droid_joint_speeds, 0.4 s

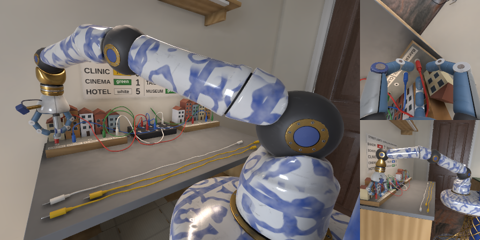R joints -35 64 -20 36 18 72 14, 656 333 66, 15 7 -99, 97 16 16, 29, tips 0 -22 134, 19 11 133, -21 11 133. Torso joints 492. Base. Camera -40 297 279, 79 -57 -25, -57 -82 4

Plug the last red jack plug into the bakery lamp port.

[0.00, -0.01, 0.00, 0.02, 0.00, -0.01, 0.00, 0.82, 0.000, 0.000, 0.000, 0.000, 0.000, 0.000, 0.003, 0.000, 0.000, 0.000, 0.000, 0.000, 0.000]
